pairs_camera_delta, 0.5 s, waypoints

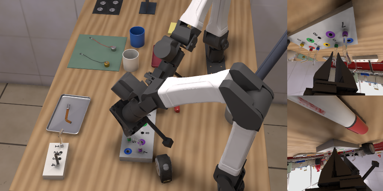R 37 30 1371, -47 88 9, 76 45 -47, 0. L -44 114 1248, -42 32 85, -65 55 -53, 13. Camera 1832, -1 -70 -71

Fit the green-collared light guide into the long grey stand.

R: position x=+0 y=+0 z=+0 rotation rx=+0.1 ry=+0.0 rz=-0.1 | L: position x=+0 y=+0 z=+0 rotation rx=-0.2 ry=-0.4 rz=+0.2 grip=-11
